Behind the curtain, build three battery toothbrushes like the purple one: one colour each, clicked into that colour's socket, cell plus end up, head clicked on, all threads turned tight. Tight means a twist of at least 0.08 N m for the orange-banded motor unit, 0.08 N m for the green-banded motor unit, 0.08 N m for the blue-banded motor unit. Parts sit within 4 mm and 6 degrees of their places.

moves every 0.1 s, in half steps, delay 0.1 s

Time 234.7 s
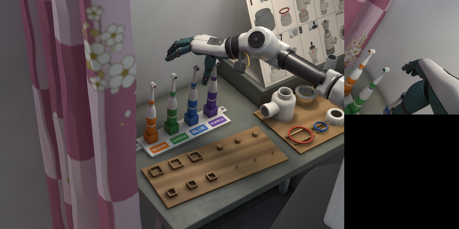C541 R515732560456588517417453531096t515488623i521606624m504606625r488607622l472603603e617705498

R499556497500516500500
R499544497
R501530496
R500520493
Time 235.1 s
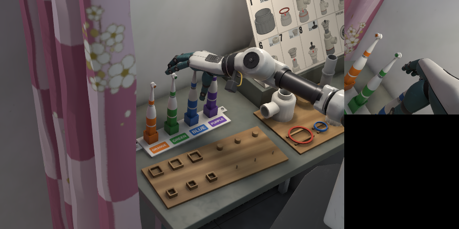C541 R515744560458588521421453538096t515488623i521606624m504606625r488607622l472603603e615710493

R501514491
R503516492
R503522492
R502530494
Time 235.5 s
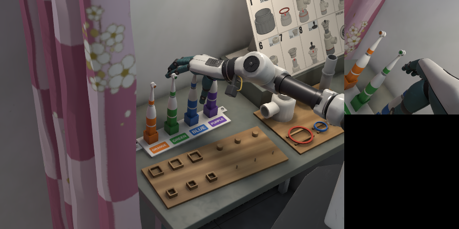C541 R515745559457588521421452538096t515488623i521606624m504606625r488607622l472603603e615711492

R501536496
R501544496
R501548496
R499548497
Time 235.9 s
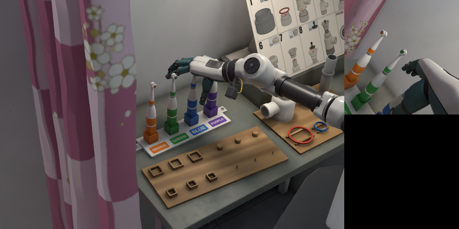C541 R515746559457587523421451537096t515488623i521606624m504606625r488607622l472603603e614712491

R497548501
hold
R497540498
R498522496
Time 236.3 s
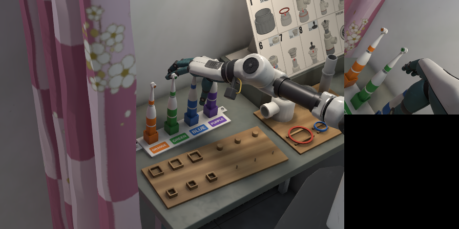C541 R515747560458588523421452538096t515488623i521606624m504606625r488607622l472603603e613711491

R502512494
R501506491
R500498493
R499488494
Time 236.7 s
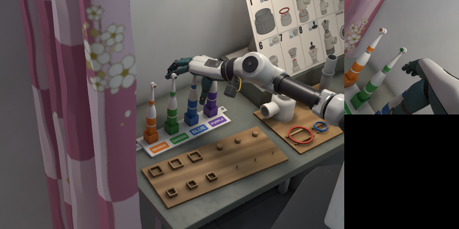C541 R515746560458588521420453538096t515488623i521606624m504606625r488607622l472603603e614711492

R498478496
R498464496
R498464496
hold
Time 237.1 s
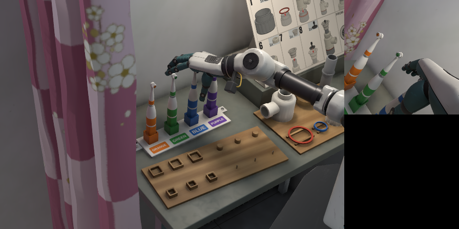C541 R515742560458588521420453538096t515488623i521606624m504606625r488607622l472603603e615710493

R501492496
hold
hold
R481494485
R460494473
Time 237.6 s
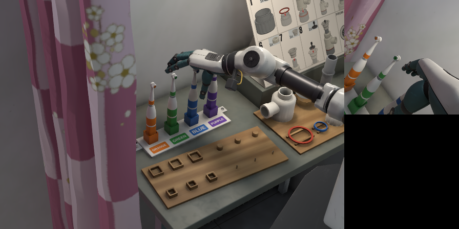C541 R515741560458588521420453538096t515488623i521606624m504606625r488607622l472603603e616710494

R442494461
R437498457
R448506462
R463512473
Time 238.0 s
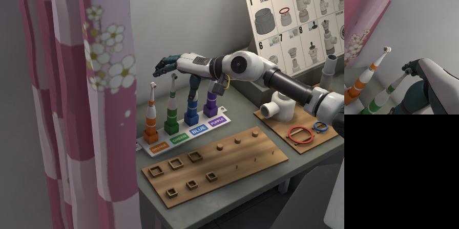C541 R505741554458588521420453538096t515488623i521606624m504606625r488607622l472603603e609712491

R483518486500502500500
R496516492
R504514493
R507510490
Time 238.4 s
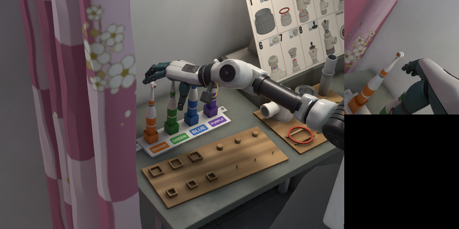C541 R500745551458588521421453539096t515488623i521606624m504606625r488607622l472603603e604714488

R505514489
R504520491
R503526495
R503534495
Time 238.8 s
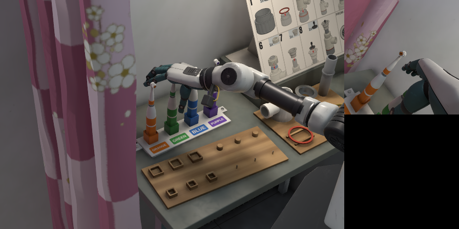C541 R500745549457588522421452538096t515488623i521606624m504606625r488607622l472603603e605714487

R503540495
R503546495
R499540497
R499540497
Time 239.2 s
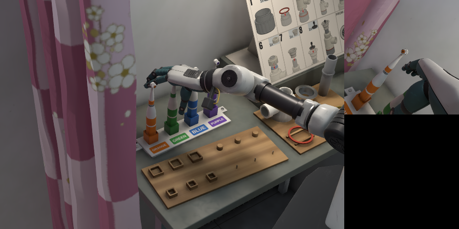C541 R501747549457587522421451538096t515488623i521606624m504606625r488607622l472603603e604715487

R499540497
R499538497
R501528496
R503516492
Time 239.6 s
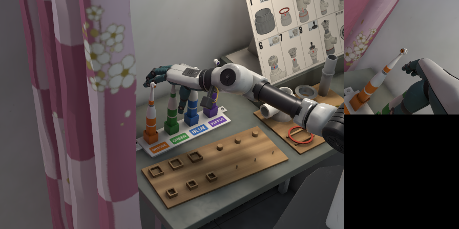C541 R500747550458588523421452538096t515488623i521606624m504606625r488607622l472603603e603714487

R503510492
R502502494
R501494496
R501484496
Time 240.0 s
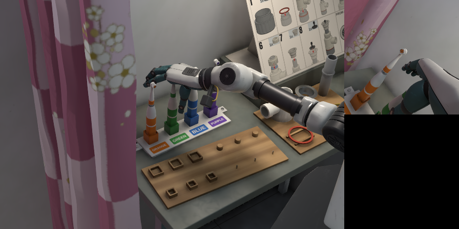C541 R500746550459588521420453539096t515488623i521606624m504606625r488607622l472603603e604714488

R501470496
R501462496
R501470496
hold
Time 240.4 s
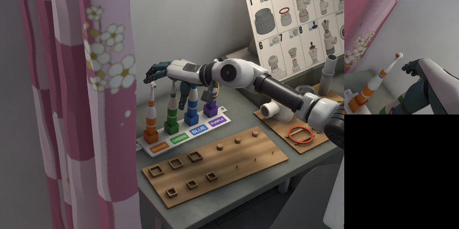C541 R500742550458588521421453539096t515488623i521606624m504606625r488607622l472603603e606713489

hold
hold
R481496485
R463496473
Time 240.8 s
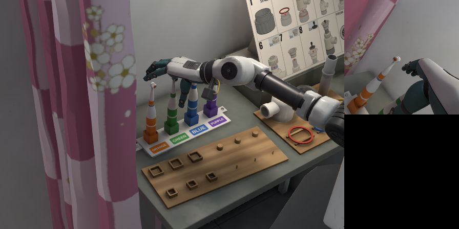C541 R500741550458588521421453539096t515488623i521606624m504606625r488607622l472603603e606713489

R445496460500498500500
R443498456
R451504462
R467512473
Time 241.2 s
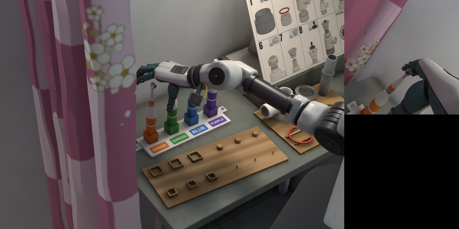C541 R491741544458588521420453538096t515488623i521606624m504606625r488607622l472603603e598714486

R484518484
R496518492
R501514496
R501510491
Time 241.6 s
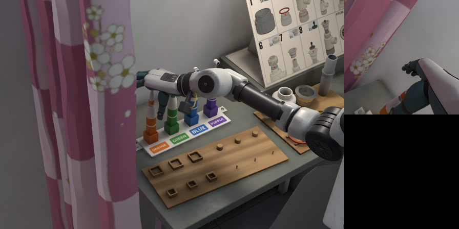C541 R486745541458588521420453538096t515488623i521606624m504606625r488607622l472603603e594715483

R502514489
R501522491
R502528494
R503534495
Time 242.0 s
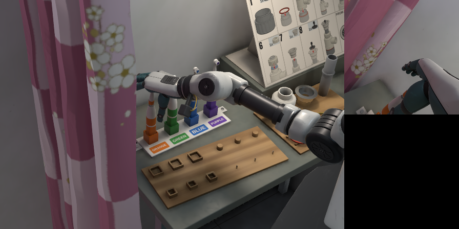C541 R486745540457588521421452538096t515488623i521606624m504606625r488607622l472603603e594716482

R503542495
R503546495
R501542496
R499542497
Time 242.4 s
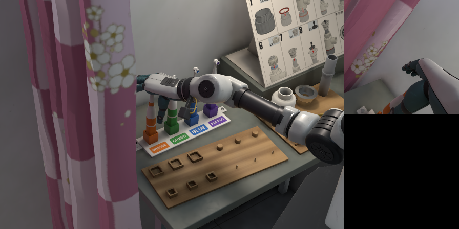C541 R486747540457587522421452538096t515488623i521606624m504606625r488607622l472603603e593716482

R499542497
R499540497
R503530495
R504518493
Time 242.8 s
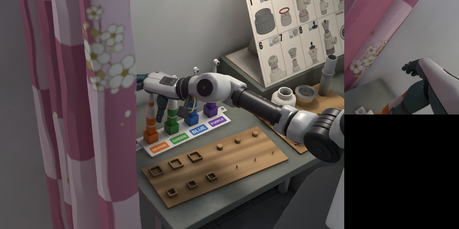C541 R485747541457588522421452538096t515488623i521606624m504606625r488607622l472603603e592715482

R504510493
R502504494
R502494494
R502484494
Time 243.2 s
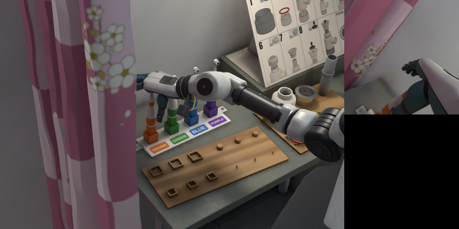C541 R486746541458588521420453538096t515488623i521606624m504606625r488607622l472603603e593715483

R501472496
R501462496
R502470497499500502500
hold
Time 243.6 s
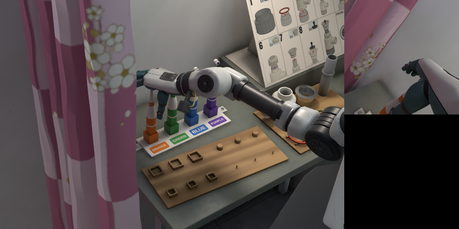C541 R486742540458588521420453538096t515488623i521606624m504606625r488607622l472603603e594715483

hold
R499496497
hold
hold
R499472497500494500500
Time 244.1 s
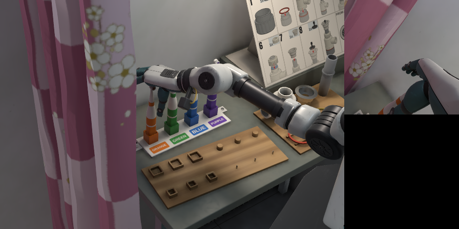C541 R486741540458588520420453538096t515488623i521606624m504606625r488607622l472603603e594715484

R501446498502488501500
R504422498502484501500
R511418495500480500500
R528416490500476500500
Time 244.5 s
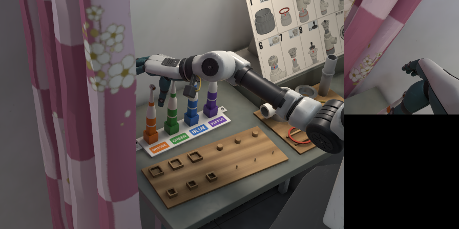C541 R486731540456588517418453531096t515488623i521606624m504606625r488607622l472603603e595713487

R549426485500472500500
R565440479500470500500
R569448477500472500500
R559460480500476500500
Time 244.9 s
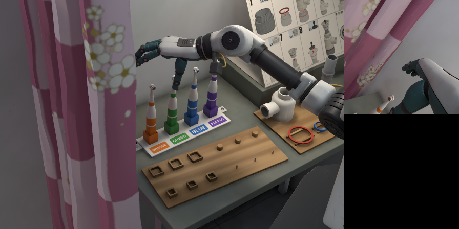C541 R496717537453588508413452515096t515488623i521606624m504606625r488607622l472603603e603709494

R544470484500482500500
R524484490
hold
hold
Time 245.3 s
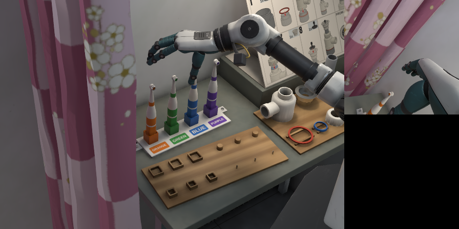C541 R504712534453588504412452506096t515488623i521606624m504606625r488607622l472603603e612706498

hold
R499496497
R499496497500498500500
hold
R499496497500500500500
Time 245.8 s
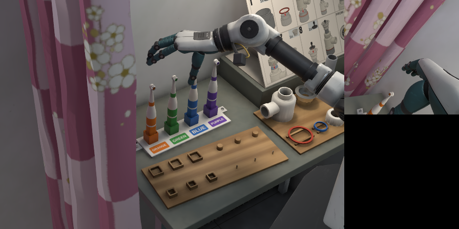C541 R504712534453588503412453506096t515488623i521606624m504606625r488607622l472603603e612706498

hold
hold
hold
hold
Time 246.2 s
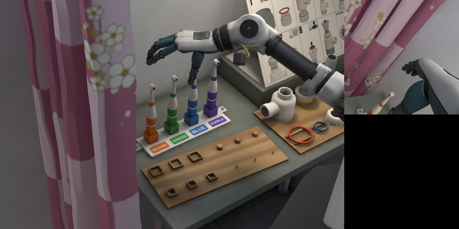C541 R503712534453588503412453506096t515488623i521606624m504606625r488607622l472603603e612706498

hold
hold
hold
hold
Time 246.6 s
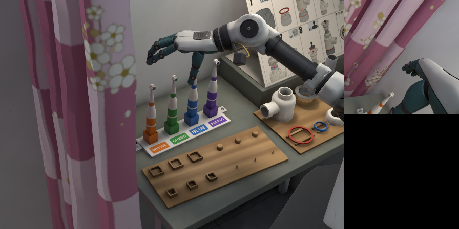C541 R503712534453588503412453506096t515488623i521606624m504606625r488607622l472603603e612706498

done
